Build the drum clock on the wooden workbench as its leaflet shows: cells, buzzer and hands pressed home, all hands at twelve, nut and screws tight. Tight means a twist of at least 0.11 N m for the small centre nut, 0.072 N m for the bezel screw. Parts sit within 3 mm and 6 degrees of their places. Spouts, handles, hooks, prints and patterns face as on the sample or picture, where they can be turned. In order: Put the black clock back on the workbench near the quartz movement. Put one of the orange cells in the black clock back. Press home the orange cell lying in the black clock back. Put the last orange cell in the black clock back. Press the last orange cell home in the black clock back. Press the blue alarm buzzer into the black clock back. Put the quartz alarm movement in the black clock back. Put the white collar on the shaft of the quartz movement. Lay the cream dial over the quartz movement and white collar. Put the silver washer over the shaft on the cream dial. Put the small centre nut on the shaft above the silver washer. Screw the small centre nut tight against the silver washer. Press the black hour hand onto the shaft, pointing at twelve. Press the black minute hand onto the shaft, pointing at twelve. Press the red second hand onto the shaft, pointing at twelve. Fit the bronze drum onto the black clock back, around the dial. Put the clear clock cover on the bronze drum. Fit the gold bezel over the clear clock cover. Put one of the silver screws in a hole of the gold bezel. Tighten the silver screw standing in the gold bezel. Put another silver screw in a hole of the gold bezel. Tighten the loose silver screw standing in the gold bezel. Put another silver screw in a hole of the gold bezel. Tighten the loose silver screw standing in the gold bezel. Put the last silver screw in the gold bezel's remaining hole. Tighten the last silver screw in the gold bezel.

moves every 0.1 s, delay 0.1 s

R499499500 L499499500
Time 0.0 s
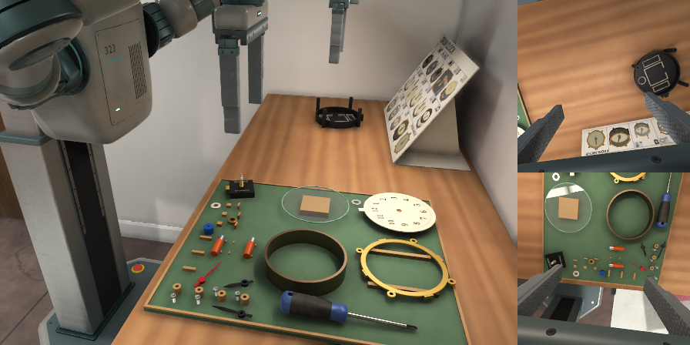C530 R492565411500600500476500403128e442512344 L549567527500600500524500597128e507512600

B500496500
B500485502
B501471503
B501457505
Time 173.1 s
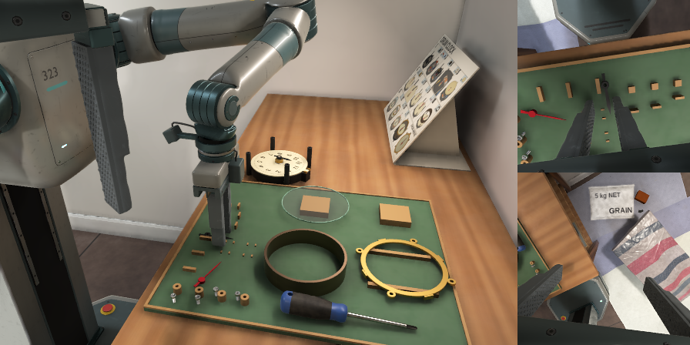C530 R459545302500600500427500432128e387517279 L480626408500600500521500598030e515535482

L493478503
L489475503e497481501
L487479504
L488487504
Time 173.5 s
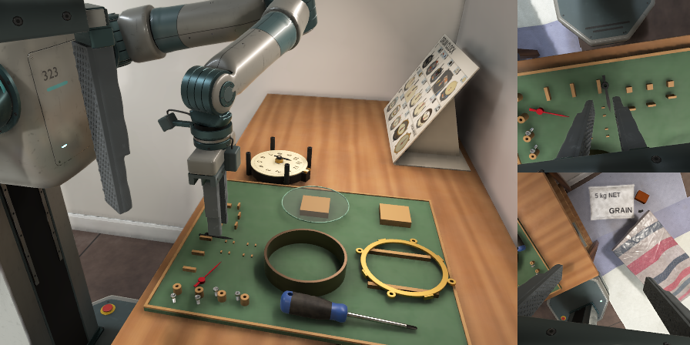C530 R459545302500600500427500432128e387517279 L478619409501600500521500598030e514531482

hold
hold
L498499501
hold
hold
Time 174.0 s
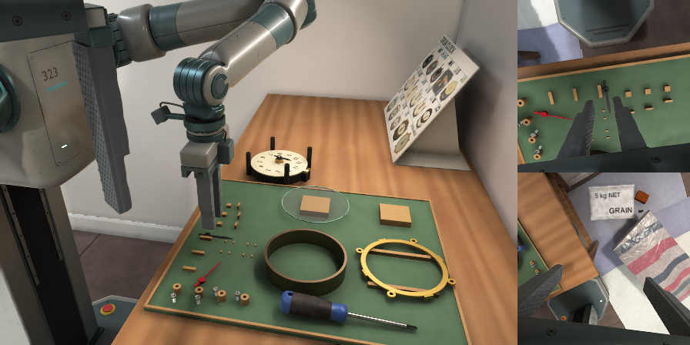C530 R459545302500600500427500432128e387517279 L476617409501600500521500598030e513528482

R500503508500499500460 L501494506500500500490
R502508517500497500460 L504488512499499501500
R505517533500495500460 L508480519494498504500
R507525547500492500460 L511475524488495508500
R510532560500490500460e518492504 L512472527481493512500
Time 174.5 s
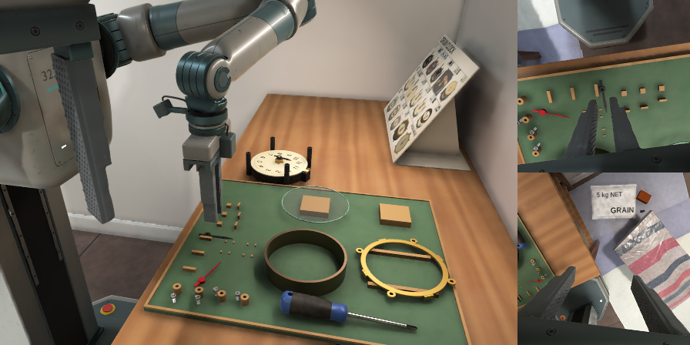C530 R460548306500600500428500430083e388517279 L477614412499600498520502598020e514527487

R511536568500489500460e523487506 L512471527477491514500
R511539571500488500500e530483509 L513471527474490516500
R511540572501488500500e536482511 L514471525474490517500
R511541572501488500500e543481514 L515472523474490517500
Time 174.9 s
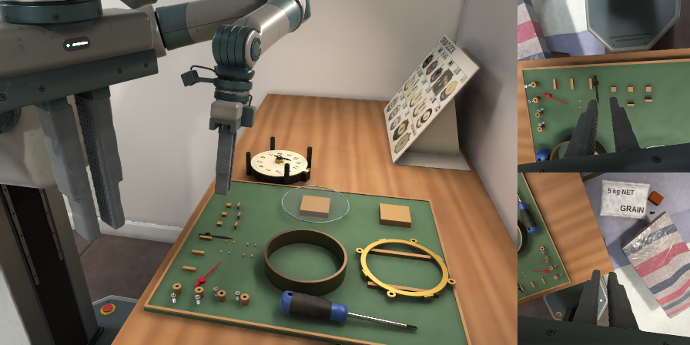C530 R463559326500600499437499422012e395513281 L481605420486596475509527596020e514533518

R512541572501488500500e550480518 L518472520473490517500
R512541572501488500500e557480523 L521472517473489517500
R512541573501488500500e563481528 L525472514473489517500
R512541573501488500500e568483533 L528473510473489517500
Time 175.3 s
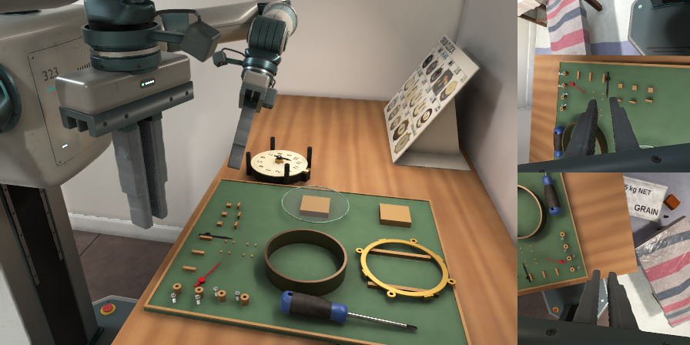C530 R467573349499600499448499415012e410506287 L486596427474580446491554584020e505546548

R512541573501488499500e572487539 L530475505473489517500
R512541572501488499500e574491545 L532477500473489517500
R512541572502487499500e574496551 L533479497473490517500
R512541572502487500500e575502557 L534480494473490516500
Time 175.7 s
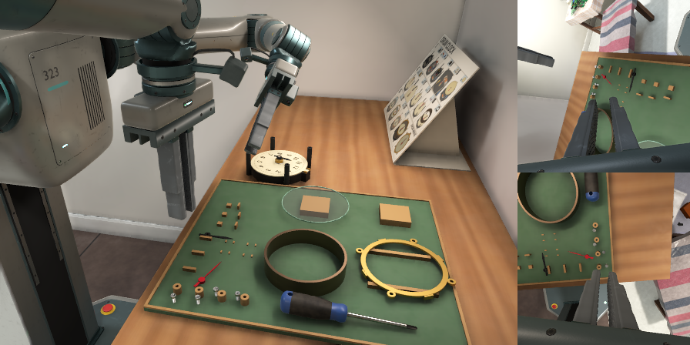C530 R472586372500600499460499408012e433500300 L496588429469554422469572562020e495559563

R512542571501488500500e573506560 L535481492473489516500
R512545568501488500500e570515562 L535482491473489517500
R511549562501488499500e564523559 L533483491474489516500
R509550550501490499500e553529550 L528486492478491514500
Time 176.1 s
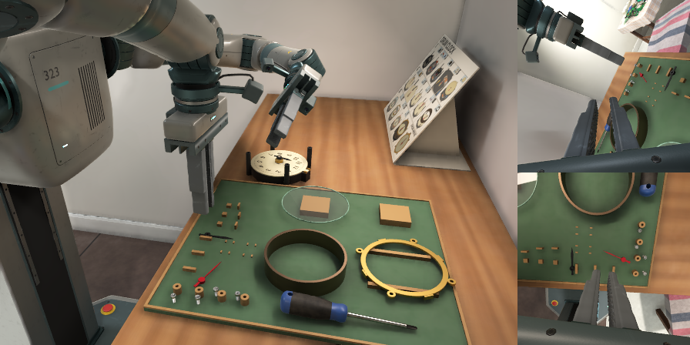C530 R476600395499600499473499404012e457501319 L507582427471522407450579534020e490574566

R507547536501493499500e541530539 L521489493483493511500
R504537523e528526526 L512493495
R502526514e518519515 L505495497495498503500
R501514507e510513508 L501497498498499501500
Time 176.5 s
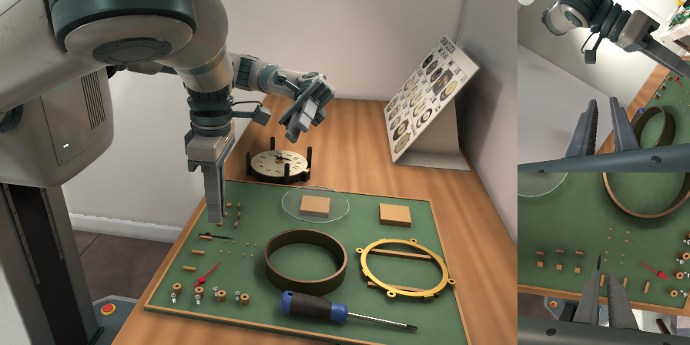C530 R478616409499600499482499402012e472509334 L516578425478498402437577513020e487588563

Re504506503
hold
hold
hold
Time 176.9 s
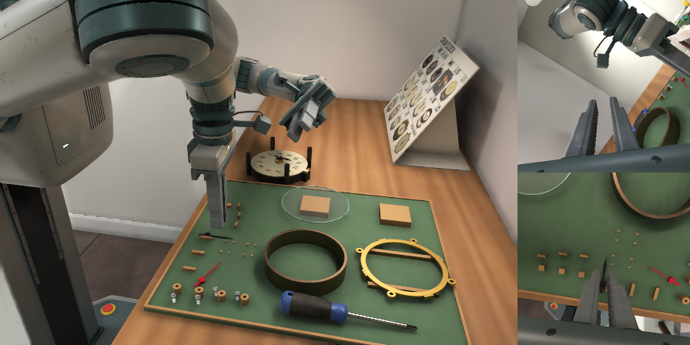C530 R479619411500600499482499402012e474512336 L516578425479496402436576511020e487589563

hold
hold
L498499499
L497498497
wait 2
L499499499
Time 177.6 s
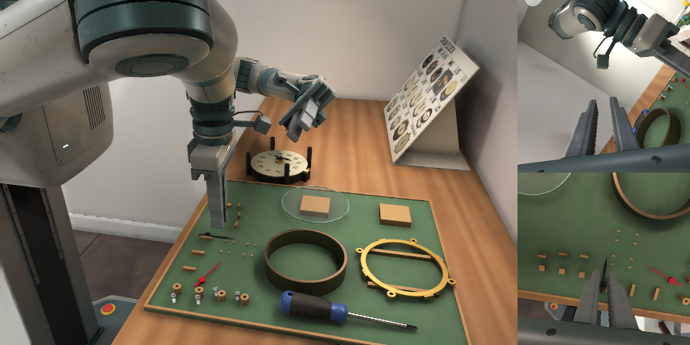C530 R479619411500600500482500402012e474512336 L516577424479496402436576511020e487589563

hold
R499500499
hold
R499503499501501500500
R499508498501502500500
R499513498
R499516499500502500500
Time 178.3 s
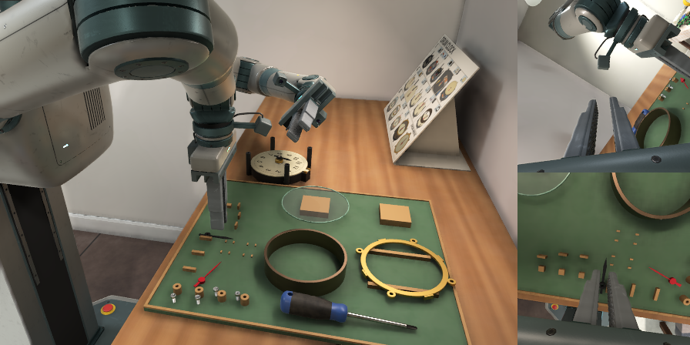C530 R479620411500600500481500402012e474513336 L516577424479496402436576511020e487589563

R499514499
R499512500
R499509499
R499507499
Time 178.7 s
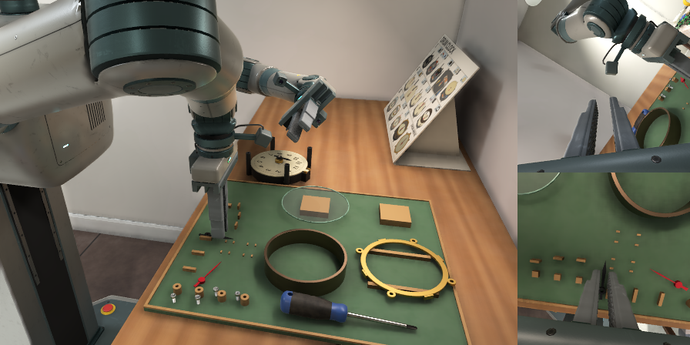C530 R479625410500600500480500402012e476517336 L516577424479496402436576511020e487589563

R499505499
hold
hold
hold
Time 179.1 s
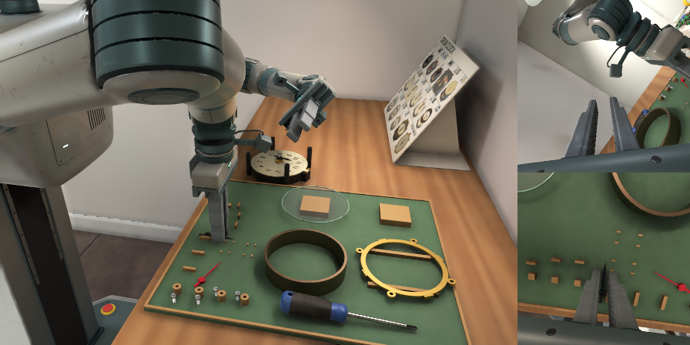C530 R479627410500600500480500402012e477518336 L516577424479496402436576511020e487589563

R499499500500500500488
hold
R499500500
R499500499
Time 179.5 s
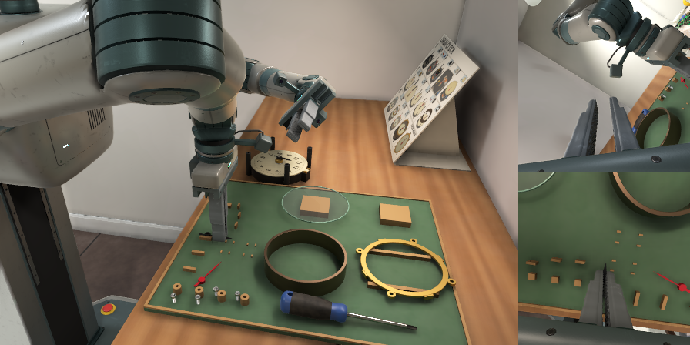C530 R479627410500600500480500402004e477518336 L516577424479496402436576511020e487589563

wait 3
R499496499
R499492499
R499481500e494486497
R499470500502501500500e488479493
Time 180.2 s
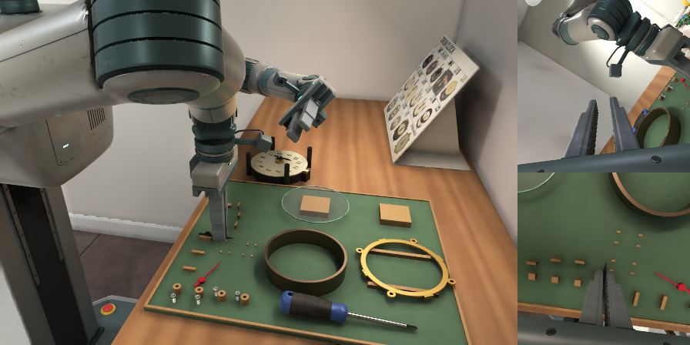C530 R479627410500600500480500402004e476518336 L516578424479496402436576511020e487589563

R501464500508503501500
R503463499517506502500
R507465498524508503500
R512466497528510504500
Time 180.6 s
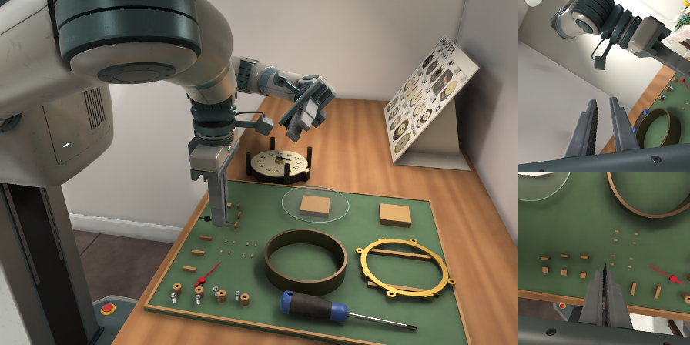C530 R479617411499600507477507403004e471513329 L516577425479496402436576511020e487589563

R517469497529510504500
R521471498529511504500
R524474498529511504500e464541452
R526476497529511504500e466543458
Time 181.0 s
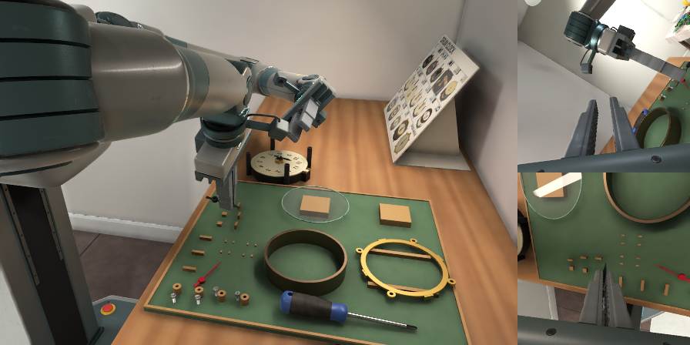C530 R484606410497592538466535413004e457522307 L516577424479496402436576511020e487589563

R528477497529510503500
R529478497529510503500
R529478497529511503500
R529479497529511504500
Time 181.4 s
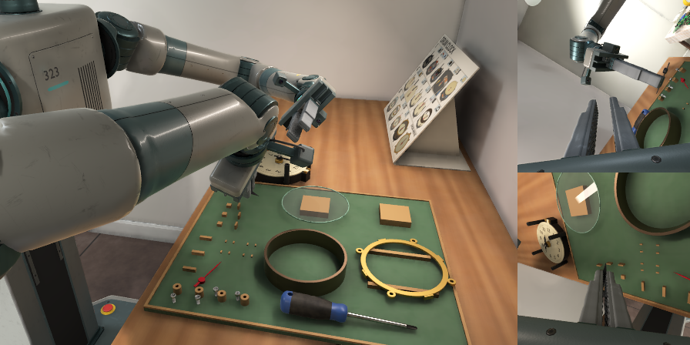C530 R493599409499575566454558433004e447536295 L516577424479496402436576511020e487589563

R529479497529511504500 L498499497
R529479497529511504500 L497499493
R530479497529511503500 L496499488
R529479497529511503500e488550497 L496498485
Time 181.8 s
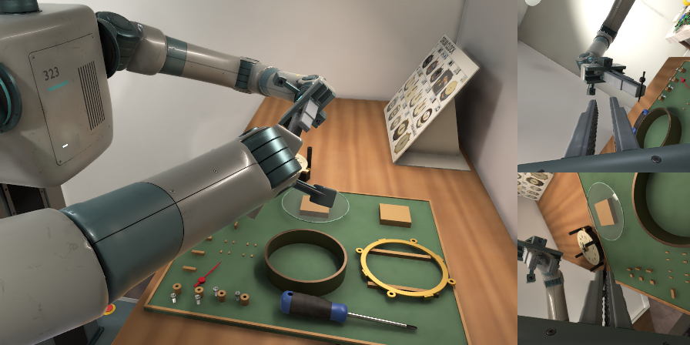C530 R503592408505551586444573460004e440552289 L516577423479496402436576511020e487589562

R529479497529511503500 L495498484
R529479497529511504500 L495498483
R525481497525509503500 L495499484
R520485498520507503500 L495498483
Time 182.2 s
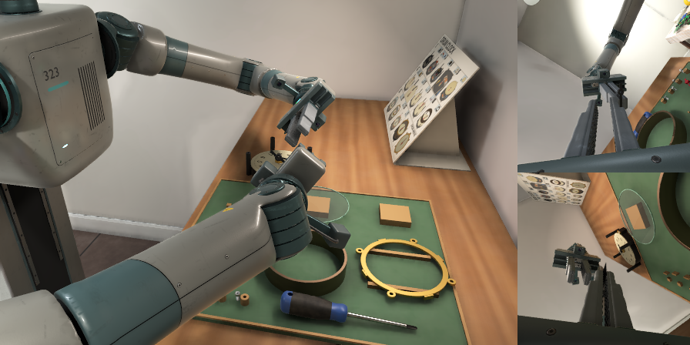C530 R513585407514521597438578492004e437568289 L515577418479496402436576511020e490589559

R512490499513505502500 L495498485
R505495500507503501500 L496498487
R501497500 L497499492
hold
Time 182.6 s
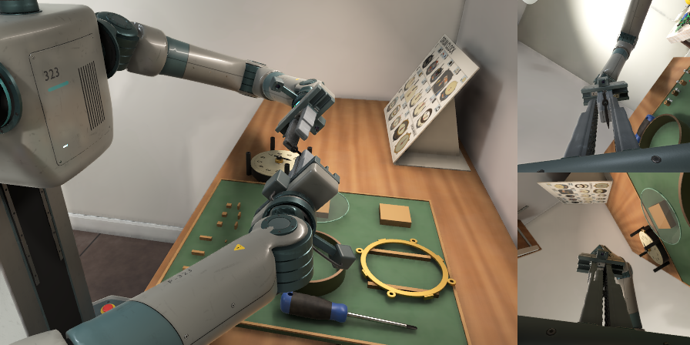C530 R518582407520504598436576510004e435578290 L514577413479496402436576511020e492590556

hold
L499499500
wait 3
R499499501
R499499502 L499499501
R499499503
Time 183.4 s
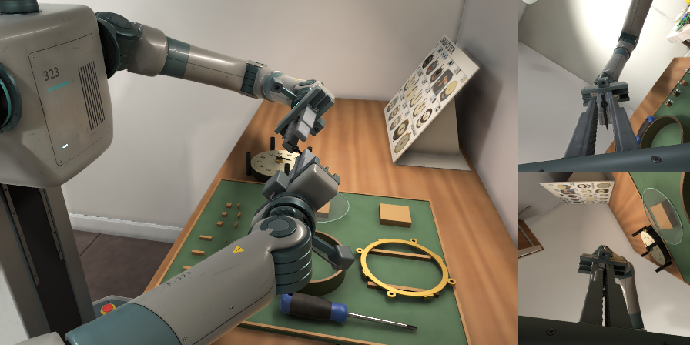C530 R518582407521503598436576511004e435579291 L513577412479496402436576511020e493590555

L500500502
hold
hold
L499499500
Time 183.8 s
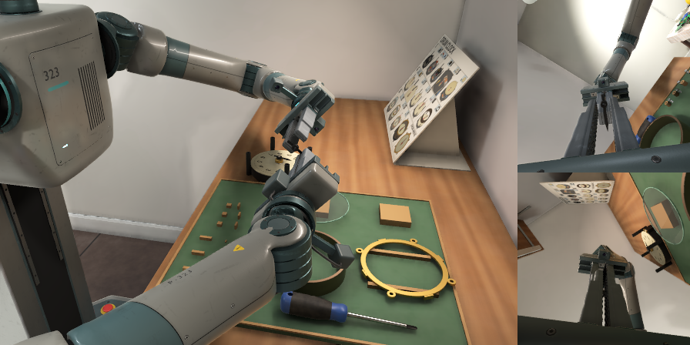C530 R518582407521503598436576511004e435579291 L514577412479496402436576511020e492590555

hold
L498499499
L498499496499500499500
L498499494499501499500
L498499491499501499500
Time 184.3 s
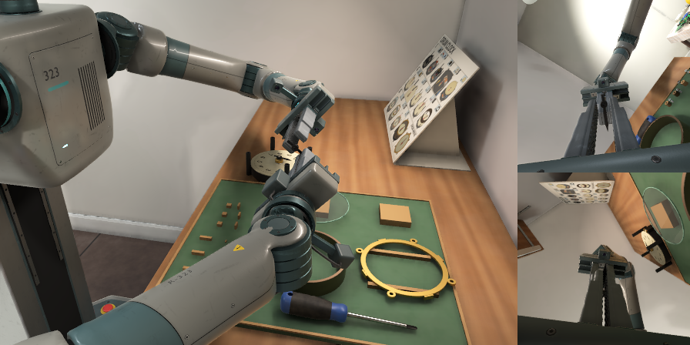C530 R518582407521503598436576511004e435579291 L513577412479496402436576511020e493590555

L498499491499501499500
L498499491
L498499493
L498499495
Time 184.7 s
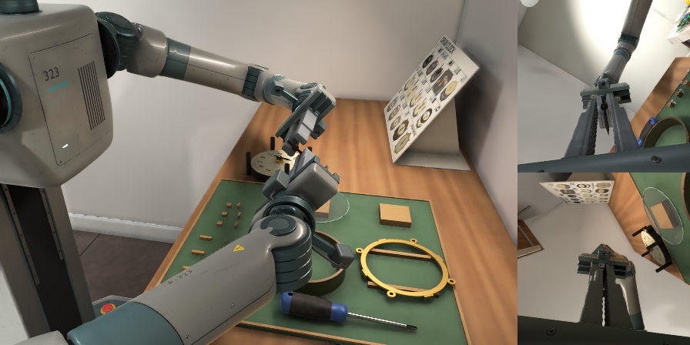C530 R518582407521503598436576511004e435579291 L513577408478495403437577511020e494591552

L498499496
hold
hold
hold
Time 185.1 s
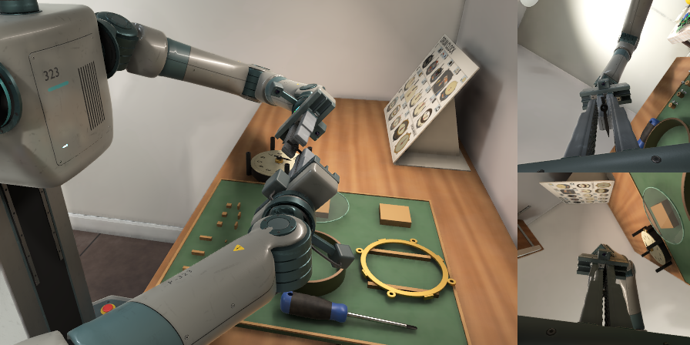C530 R518582407521503598436576511004e435579291 L513577407478495403437577510020e494592550

hold
L499499500500500500480
hold
hold
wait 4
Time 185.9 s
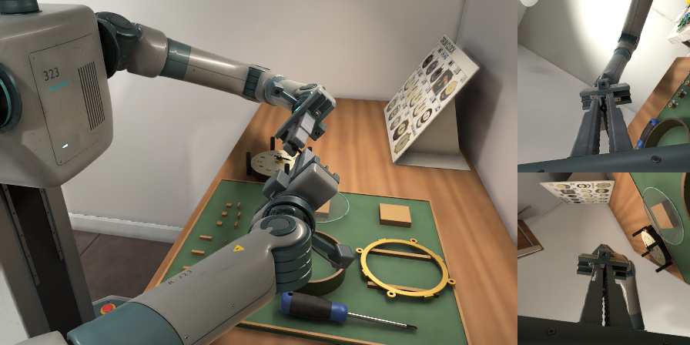C530 R518582407521503598436576511004e435579291 L513577407478495403437577511011e495592550

hold
R499499500500500500536
hold
hold
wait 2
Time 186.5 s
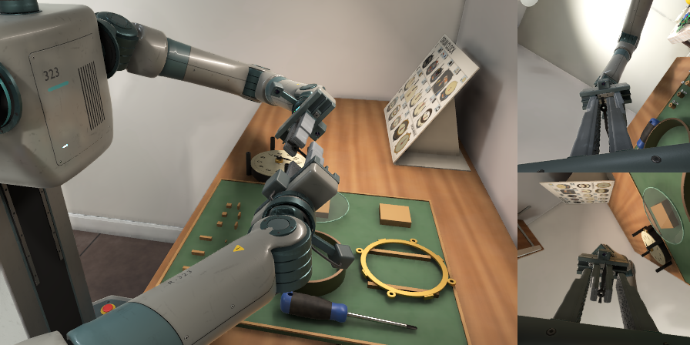C530 R518582407521503598436576511040e435579291 L513577407478495403437577510011e495592550

hold
R498499499
R497499495
R494498485498500500500 L499499504e500496502
R490496470495499501500 L501499511e498495507
R483491455489499501500 L502501521504502496500e497488513
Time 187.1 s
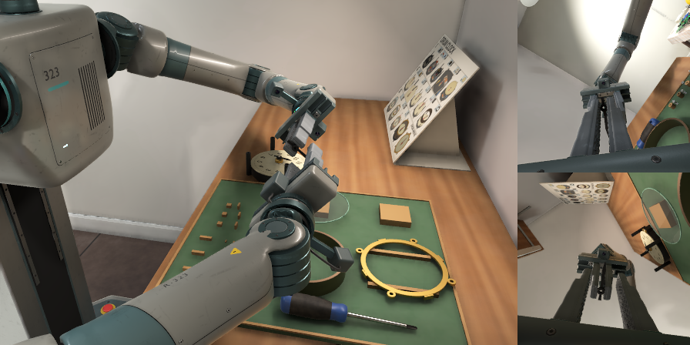C530 R517582404521504598436576510040e434578290 L513577407478495403437577510011e495591550

R474486445482499503500 L502504533510507490500e500472519
R467480439476499504500 L502506542517511484500
R463477437473499505500 L500509547521514480500
R461476436472498505500e460444483 L499511549523516478500e505464510
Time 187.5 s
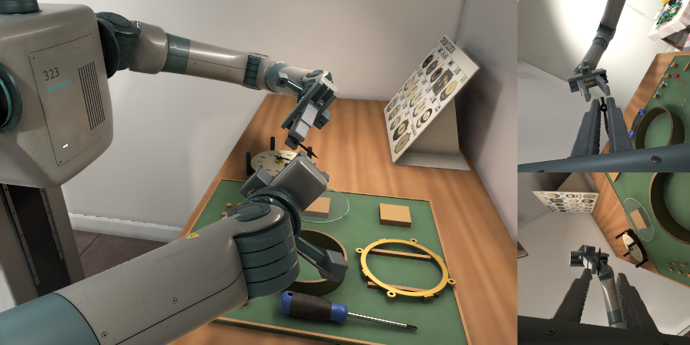C530 R510577387519524595434575495040e424565282 L514579418471509405447582524011e494584556

R461476436471498505500 L498513550524516478500e506453509
R461476436471498505500 L498514550524516478500e505453508
R461475436471499505500 L498514550524515478500
R460475435471499505500 L497514550524515478500
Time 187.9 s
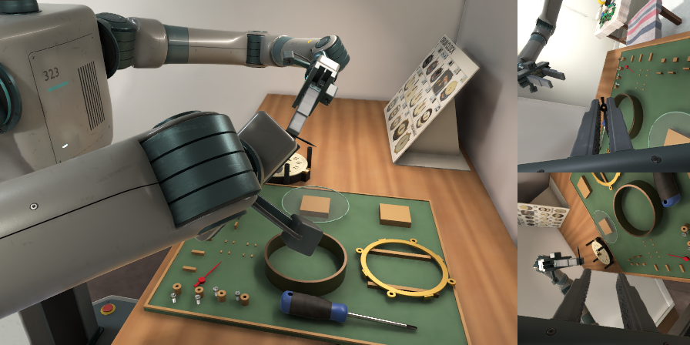C530 R497569366516553583431566471040e410548277 L513583434461541417475581552011e495569561

R460475435470499505500 L497514550524516478500
R461475436470498506500 L498513550524516478500
R461475436470498506500e490476501 L498513550524516477500
R461475436471498506500 L498513549524515477500
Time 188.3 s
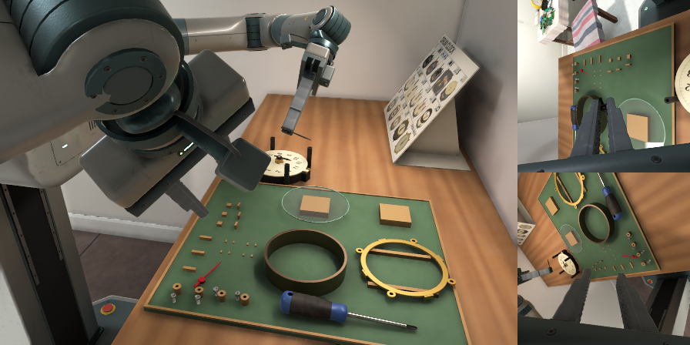C530 R485562344512578562428549452040e402540276 L512588450463570439504567574011e495557563

R460474436471498505500 L497513549524515477500e499472501
R462476440472498505500 L497512546523514479500e499475500
R468479450476499505500 L498511538519512483500
R475484460481499504500 L499510531516510486500
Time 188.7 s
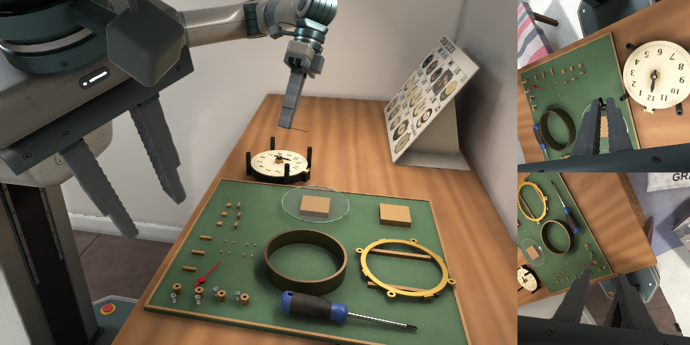C530 R472554324507593535427528438040e398533276 L512592465475590465532541585011e494548564

R480485467484499504500e498486502 L499509526513509489500
R481487470485498503500e492478503 L499510523512508489500
R482487472486499503500e485472504 L497515520512508489500
R482489474487499502500e481471505 L497520518513509488500
